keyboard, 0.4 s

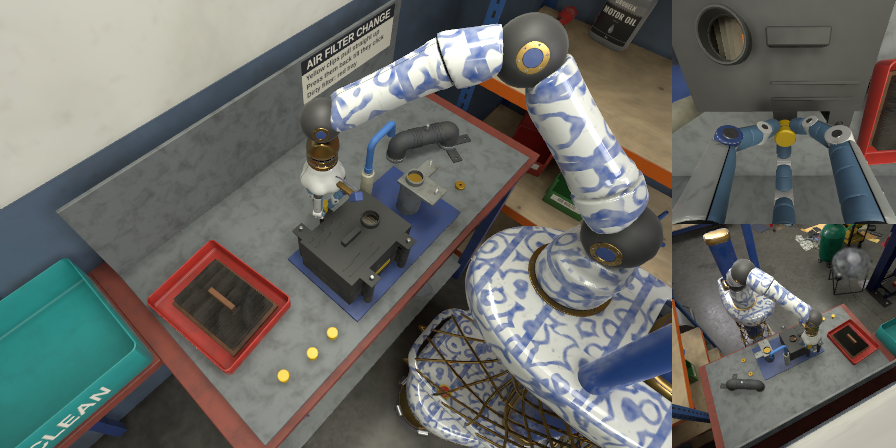R -20 754 526, 0 100 0, -96 0 -29, 14, tips 0 -14 146, 14 8 146, -13 8 146. Base. Camera 1725, 1 85 53, 100 -1 0

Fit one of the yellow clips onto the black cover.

> f7 x14 thumb 0 7 -5 index -9 -4 -9 middle 9 -4 -8
